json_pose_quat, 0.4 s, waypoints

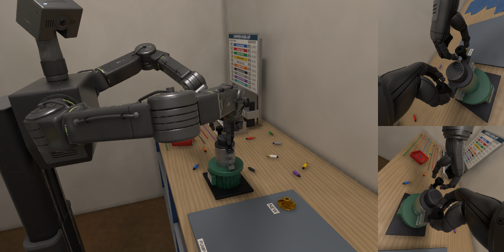R 565 -58 222, 0 -3 -100, 40 92 -3, 29, tips 16 18 105, 20 60 105, 5 61 105, -8 33 50, -18 33 45. L 559 48 221, -2 1 -100, -88 48 3, 30, tips 11 -19 104, 20 -62 105, 5 -62 105, -8 -34 50, -18 -33 45. Base. Camera 284 -818 604, 17 91 -37, 97 -22 -9
{"right": {"position": [0.565, -0.058, 0.222], "rotation": [0.001, 0.204, 0.979, -0.014], "gripper": 0.029, "thumb": [0.016, 0.018, 0.105], "index": [0.020, 0.060, 0.105], "middle": [0.005, 0.061, 0.105], "ring": [-0.008, 0.033, 0.050], "little": [-0.018, 0.033, 0.045]}, "left": {"position": [0.559, 0.048, 0.221], "rotation": [0.007, 0.509, -0.860, -0.012], "gripper": 0.030, "thumb": [0.011, -0.019, 0.104], "index": [0.020, -0.062, 0.105], "middle": [0.005, -0.062, 0.105], "ring": [-0.008, -0.034, 0.050], "little": [-0.018, -0.033, 0.045]}, "base": [0.000, 0.000, 0.000]}

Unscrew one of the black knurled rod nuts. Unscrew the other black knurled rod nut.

{"right": {"position": [0.563, -0.055, 0.224], "rotation": [-0.004, 0.641, 0.767, -0.001], "thumb": [0.013, 0.021, 0.105], "index": [0.020, 0.059, 0.106], "middle": [0.005, 0.060, 0.106], "ring": [-0.009, 0.034, 0.056], "little": [-0.018, 0.032, 0.050]}, "left": {"position": [0.562, 0.050, 0.222], "rotation": [0.003, 0.044, -0.999, -0.002], "gripper": 0.031, "thumb": [0.013, -0.020, 0.104], "index": [0.020, -0.060, 0.105], "middle": [0.005, -0.061, 0.105], "ring": [-0.008, -0.034, 0.055], "little": [-0.018, -0.032, 0.050]}}
